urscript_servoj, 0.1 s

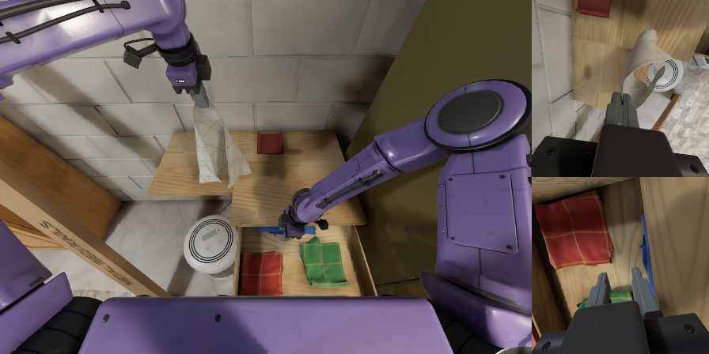R joints 123 12 30 126 -72 -21 1, 333 -68 885, -6 23 -97, 100 0 -6, 32. L joints 140 34 61 89 -32 -100 -13, 551 165 1270, 28 0 -96, -96 0 -28, 2. Torso joints 824. Base. Head 0 54. Camera 123 1 1530, 58 0 -81, 0 -100 0
servoj([2.1417, 0.2107, 0.5233, 2.1933, -1.2627, -0.3670, 0.0179]) # right
rq_move(170) # right
servoj([2.4435, 0.5929, 1.0679, 1.5524, -0.5549, -1.7434, -0.2300]) # left
rq_move(250) # left
set_torso([0.824])
set_base([0.000, 0.000, 0.0000])
set_head([-0.0013, 0.9487])

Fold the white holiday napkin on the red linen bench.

servoj([2.1411, 0.2116, 0.5233, 2.1930, -1.2625, -0.3670, 0.0168]) # right
servoj([2.4103, 0.4566, 1.1027, 1.3983, -0.4599, -1.8148, -0.2068]) # left
rq_move(255) # left
set_head([-0.0013, 0.9461])
